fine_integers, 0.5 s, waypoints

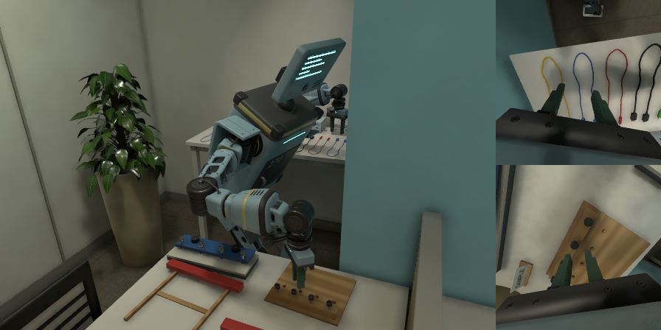R 507 -513 831, -1 0 -100, -79 62 1, 25. L 114 521 931, -1 1 -100, -99 13 1, 50. Base. Camera 957 -1256 1547, -59 71 -38, 78 62 -5
50745,-51274,83149,13714,-28196,-128,2467,11425,52146,93087,20671,-23644,-150,5030,0,0,0

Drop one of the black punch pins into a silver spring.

55084,-51916,82349,13563,-28342,114,2467,11358,52074,93146,20630,-23785,-201,5030,23,-61,6
